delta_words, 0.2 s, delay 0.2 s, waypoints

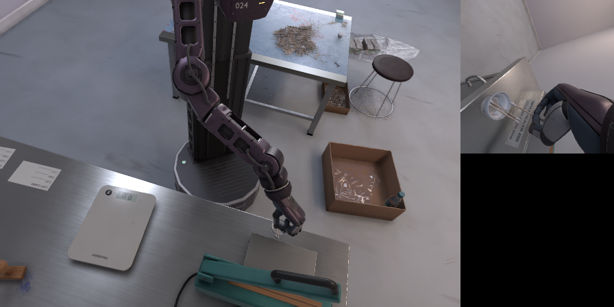R 195 715 277, -19 86 -47, 92 0 -38, 0, tips 15 33 90, 16 43 92, 6 36 58, -8 34 52, -18 33 46. Camera 1650, 6 81 59, 100 -8 0

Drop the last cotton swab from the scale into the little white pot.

R down 7 away 2 cw 1 open 1t500502499i500498499m500500500r500500500l500500500
